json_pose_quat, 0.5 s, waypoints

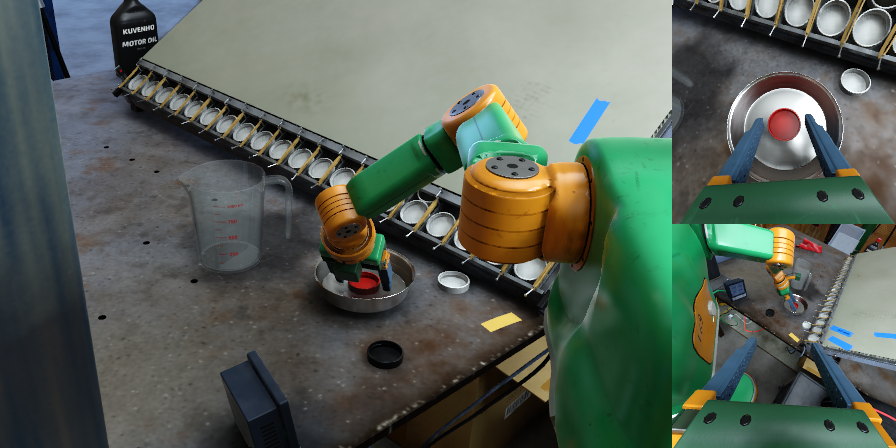R 246 -86 326, 29 75 -60, 96 -27 12, 80. L 455 307 29, 60 -12 -79, -21 -98 -1, 60. Camera -499 283 640, 88 6 -48, 8 -100 2
{"right": {"position": [0.246, -0.086, 0.326], "rotation": [0.226, -0.697, -0.560, -0.387], "gripper": 0.080}, "left": {"position": [0.455, 0.307, 0.029], "rotation": [0.029, 0.941, -0.100, 0.322], "gripper": 0.060}}

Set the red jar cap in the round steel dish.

{"left": {"position": [0.451, 0.307, 0.043], "rotation": [0.029, 0.941, -0.099, 0.324]}}
